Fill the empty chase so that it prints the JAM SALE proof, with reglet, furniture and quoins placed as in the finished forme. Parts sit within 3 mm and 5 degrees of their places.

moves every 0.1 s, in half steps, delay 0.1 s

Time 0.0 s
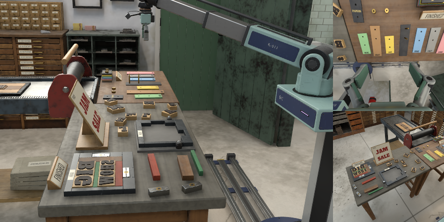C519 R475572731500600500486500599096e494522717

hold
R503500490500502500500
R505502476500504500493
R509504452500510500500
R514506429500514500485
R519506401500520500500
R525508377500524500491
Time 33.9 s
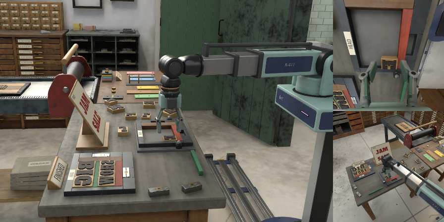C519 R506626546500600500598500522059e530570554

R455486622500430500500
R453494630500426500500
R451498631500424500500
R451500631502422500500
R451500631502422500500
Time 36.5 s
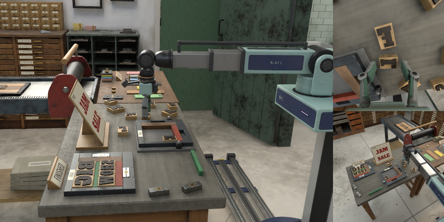C519 R483633607500600500511500599062e508575606

hold
R500500500500500500474
hold
hold
hold
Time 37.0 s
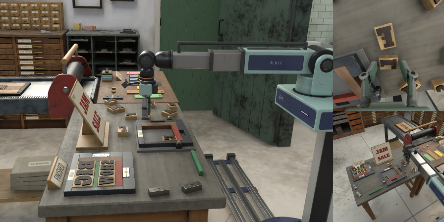C519 R483633607500600500511500599049e508576606

hold
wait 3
R500484500
R500466498
R502440492500506500500
R509424476500516500500
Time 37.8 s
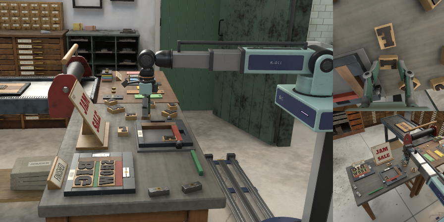C519 R483632607500600500511500599047e508574606

R523426443500540500500
R539438406500564500500
R551460377500584500500
R556478361500594500500
R558492357500598500500
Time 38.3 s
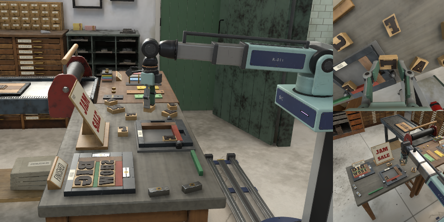C519 R488619595500600500538500592047e513563596

R558500355498600500500
R560504355498602500500
R558508357498600500500
R553514373498590500500
R544518392498574500500
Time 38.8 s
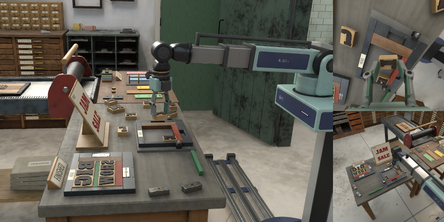C519 R499618567500600501587500549047e524563572

R532520424498554500500
R521520449500536500500
R510518472500520500500
R505514488
hold
